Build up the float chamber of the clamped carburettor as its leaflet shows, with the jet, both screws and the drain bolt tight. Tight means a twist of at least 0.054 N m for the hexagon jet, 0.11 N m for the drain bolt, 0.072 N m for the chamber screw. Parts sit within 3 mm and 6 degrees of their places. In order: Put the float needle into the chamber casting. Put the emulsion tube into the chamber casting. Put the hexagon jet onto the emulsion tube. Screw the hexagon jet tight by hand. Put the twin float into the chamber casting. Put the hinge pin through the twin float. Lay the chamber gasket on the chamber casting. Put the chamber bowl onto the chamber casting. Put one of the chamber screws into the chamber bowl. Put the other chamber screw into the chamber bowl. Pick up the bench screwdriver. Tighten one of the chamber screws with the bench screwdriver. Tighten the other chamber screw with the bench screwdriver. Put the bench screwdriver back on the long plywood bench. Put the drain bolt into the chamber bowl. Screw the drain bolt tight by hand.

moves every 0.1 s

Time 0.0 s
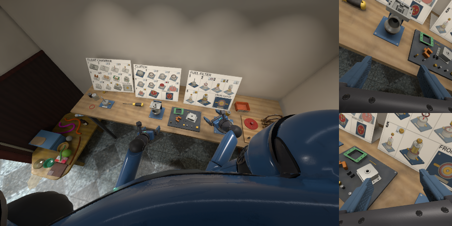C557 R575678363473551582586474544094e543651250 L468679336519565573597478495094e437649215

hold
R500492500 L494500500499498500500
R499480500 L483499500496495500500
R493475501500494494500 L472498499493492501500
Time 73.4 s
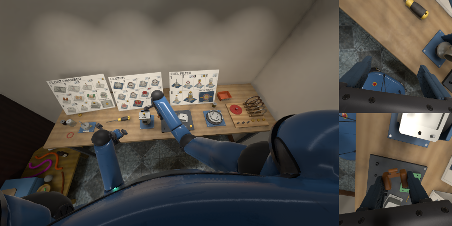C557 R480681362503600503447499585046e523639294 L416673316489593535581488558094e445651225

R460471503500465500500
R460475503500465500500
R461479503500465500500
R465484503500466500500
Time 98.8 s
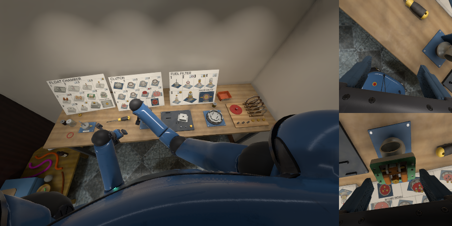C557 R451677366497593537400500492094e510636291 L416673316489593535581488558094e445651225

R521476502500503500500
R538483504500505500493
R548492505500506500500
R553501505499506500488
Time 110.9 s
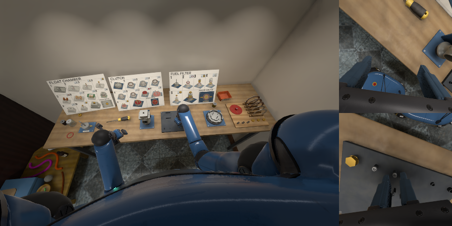C557 R520707353500600500417500444021e542649276 L416673316489593535581488558094e445651225

hold
R500499500500500500479
hold
hold
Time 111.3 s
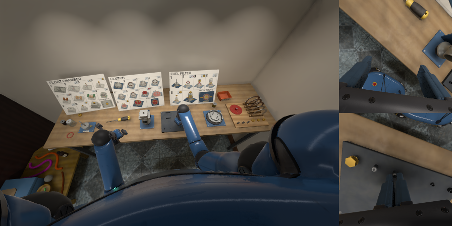C557 R520707353500600500417500444008e542649276 L416673316489593536581488558094e445651226

R500500500
hold
hold
R500491500
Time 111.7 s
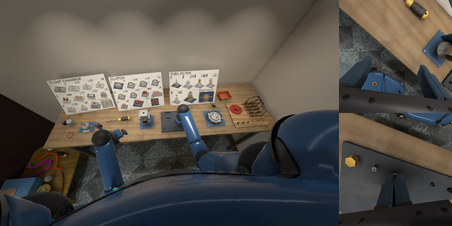C557 R520707353500600500417500444008e542649276 L416673316489593536581488558094e445651226

R499482500500499500500
R497479500500497500500
R492478501500494500500
R483475502501490500500
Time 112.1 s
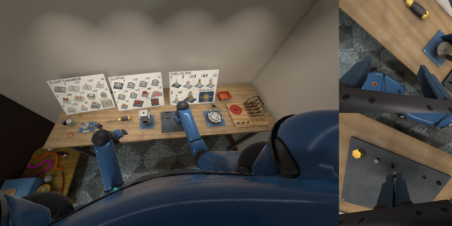C557 R518697354500600501421501438008e541649277 L416673316489593536581488558094e445651226

R475472504502486501500
R467472505503485501500
R461473505504485501500
R458474506504485502500
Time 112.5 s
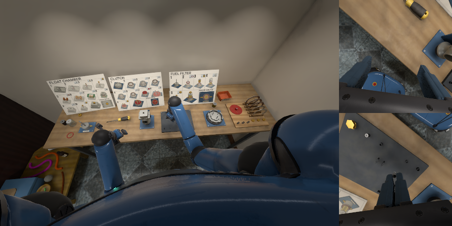C557 R502685356498600506437504422008e537647281 L416673316489593535581488558094e445651225

R457475506503486502500
R456476505502486501500
R455478505501487501500
R454480505501487501500
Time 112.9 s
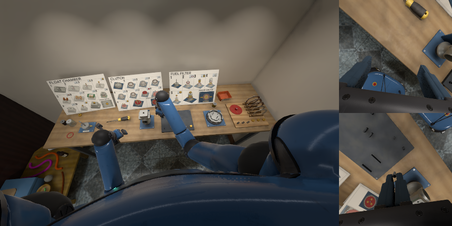C557 R483675358495600508454505411007e528643289 L416673316489593535581488558094e445651226

R454481505500487500500
R454481505499487499500
R454482504499487499500
R453485504498486498500
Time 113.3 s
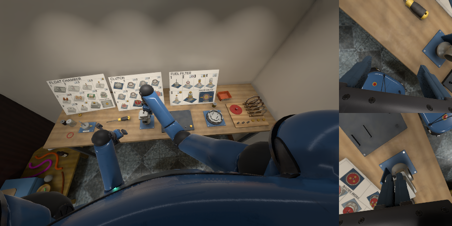C557 R462667360496600506474504404007e515634297 L416673316489593535581488558094e445651225

R454488504497485498500
R457491504497484498500
R462497504498484498500
R468506503499485498500
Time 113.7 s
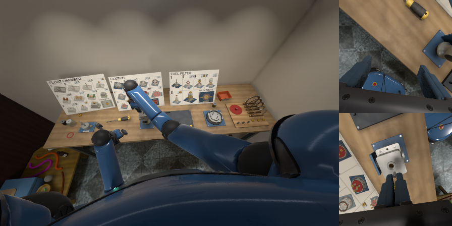C557 R444665362500600501498501400007e501621305 L417673316489593535581488558094e445651225

R476515502499487499500
R487519501499492500500
R496517501
R500511500
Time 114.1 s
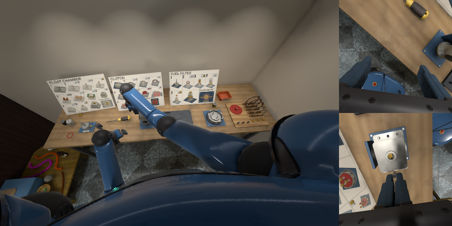C557 R439672363500600499508499400007e496615307 L417673316489593535581488558094e445651225

R501503500501500500500
hold
hold
R500506499
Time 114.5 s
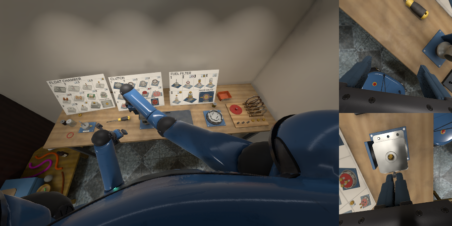C557 R439673363500600500508500400007e496615307 L416673316489593536581488558094e445651226

R500511499
R500508500
hold
hold
hold
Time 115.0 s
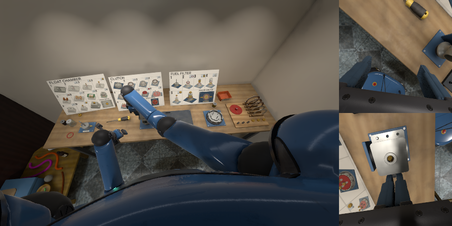C557 R439676363500600500508500400007e496615307 L416673316489593535581488558094e445651225

R500500499
R500502499
R500503500
R500504500
R500504500
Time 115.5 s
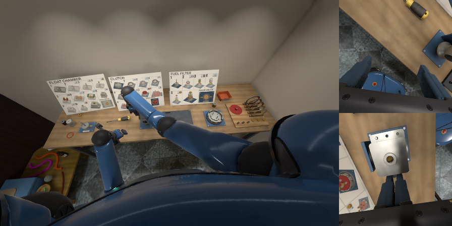C557 R439677363500600500508500400007e496615307 L416673316489593535581488558094e445651226

R501504500
R500504500500499501500
R500504499
R500503499500500500500
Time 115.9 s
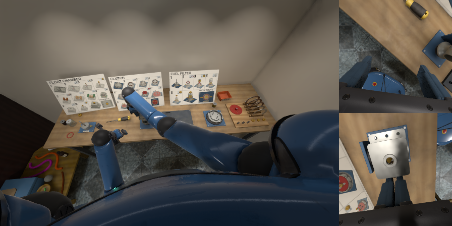C557 R439679362500600500508500400007e496616307 L416673316489593535581488558094e445651226

hold
R500500500
hold
hold
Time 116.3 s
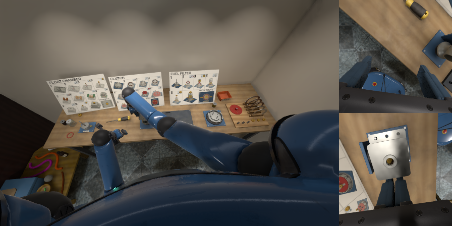C557 R439679363500600500508500400008e496615307 L416673316489593535581488558094e445651226

hold
R500500499500500500514
R500500499500500500506
hold
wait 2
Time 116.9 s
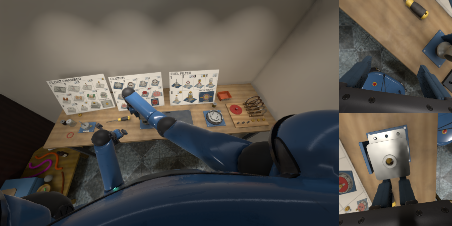C557 R439679362500600500508500400014e496616307 L416673316489593535581488558094e445651225

hold
hold
hold
R501488500500501500500
R504476500500503501500
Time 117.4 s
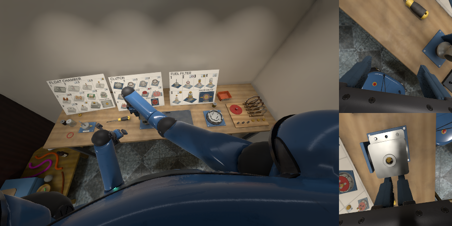C557 R439676362500600500507500400014e496616306 L416673316489593535581488558094e445651225

R514473500502512503500
R525475499504522505503
R538484499506526508500
R546494499508526510505
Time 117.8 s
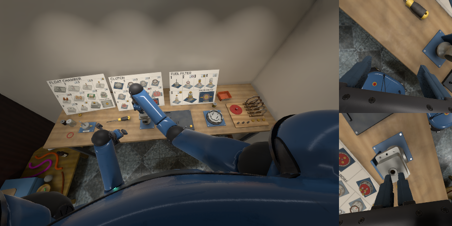C557 R452667362491599509476507403014e507628301 L417673316489593535581487558094e445651226

R550503498508525510500
R551507498507523509507
R551511498505521507500
R550513498503519505509
